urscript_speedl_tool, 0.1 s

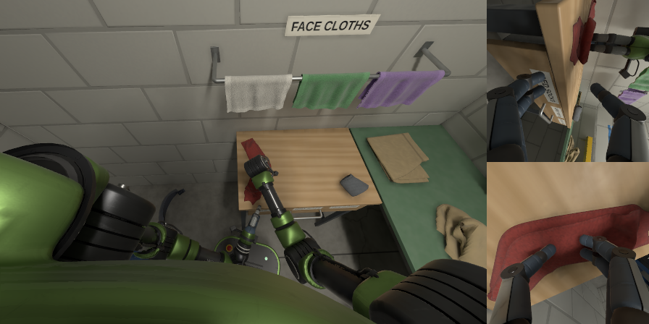R 82 809 381, 0 100 0, -46 0 -89, 36, tips 0 -27 146, 12 26 147, -12 26 146. L 66 828 198, 40 26 88, 11 -97 23, 69, tips 0 44 146, 12 -43 147, -12 -43 146. Base. Head 14 60. Camera 1637, 0 87 50, 100 0 0

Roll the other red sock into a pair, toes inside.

speedl(in_tool([-0.003, 0.003, -0.003, 0.00, 0.00, 0.00]), a=5) # right
rq_move(182) # right
set_thumb([0.000, 0.000, 0.000]) # right
set_index([0.000, 0.000, 0.000]) # right
set_middle([0.000, 0.000, 0.000]) # right
speedl(in_tool([0.000, 0.000, 0.000, 0.00, 0.00, 0.00]), a=5) # left
rq_move(114) # left
set_thumb([0.000, 0.000, 0.000]) # left
set_index([0.000, 0.000, 0.000]) # left
set_middle([0.000, 0.000, 0.000]) # left
set_base([0.000, 0.000, 0.00])
set_head([0.00, 0.00])
